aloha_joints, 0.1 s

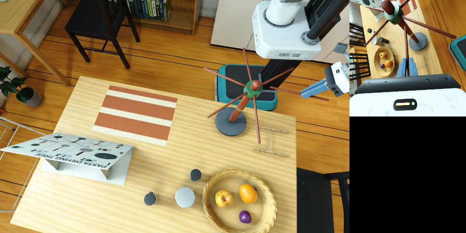R joints -96 26 91 -40 64 140, 129 582 1111, 57 13 -81, -32 -88 -36, 7. Torso joints 518. Base. Camera 552 942 1719, 4 -38 -93, -100 -6 -2
[-1.675, 0.460, 1.591, -0.697, 1.122, 2.448, 0.06, 0.518, 0.000, 0.000, 0.000]

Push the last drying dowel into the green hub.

[-1.691, 0.501, 1.525, -0.721, 1.274, 2.503, 0.00, 0.518, 0.000, 0.000, 0.000]
